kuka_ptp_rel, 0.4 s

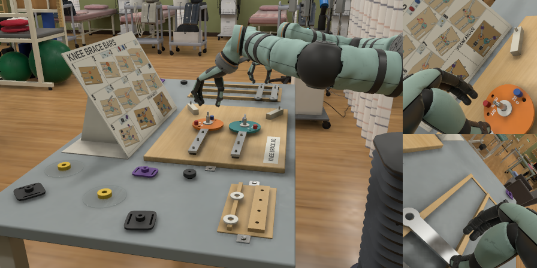R joints 44 78 -11 104 90 -86 55, 586 -392 60, 0 0 -100, 100 0 0, 34, tips 12 16 104, 18 62 105, 3 63 105. L joints 109 43 -76 76 91 -79 76, 695 47 102, 0 0 -100, -99 16 0, 36, tips 13 -15 105, 20 -63 105, 6 -64 106. Torso joints 118. Base. Camera 482 1092 432, 21 -90 -37, -98 -22 -1

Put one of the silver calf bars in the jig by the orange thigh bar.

R: PTP_REL {A1 -0.78, A2 -0.76, A3 -0.21, A4 -0.45, A5 -1.29, A6 1.15, A7 -0.75}
R: GRIP(34.2)
L: PTP_REL {A1 -2.40, A2 16.06, A3 0.43, A4 15.89, A5 1.44, A6 -0.74, A7 2.34}
L: GRIP(38.4)
